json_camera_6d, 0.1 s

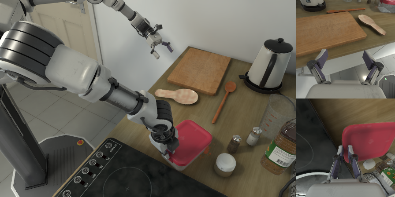R 66 178 729, 18 61 77, 72 -62 31, 12. L 97 -242 1206, 58 80 -17, -75 44 -49, 96. Camera 1609, 0 -73 -68
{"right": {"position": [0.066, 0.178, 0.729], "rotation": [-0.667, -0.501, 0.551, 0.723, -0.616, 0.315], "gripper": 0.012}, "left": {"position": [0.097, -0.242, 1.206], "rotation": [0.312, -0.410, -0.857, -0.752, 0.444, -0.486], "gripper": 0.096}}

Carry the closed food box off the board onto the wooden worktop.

{"right": {"position": [0.067, 0.178, 0.729], "rotation": [-0.667, -0.498, 0.554, 0.723, -0.613, 0.320], "gripper": 0.024}, "left": {"position": [0.097, -0.242, 1.206], "rotation": [0.313, -0.411, -0.856, -0.752, 0.443, -0.488], "gripper": 0.095}}
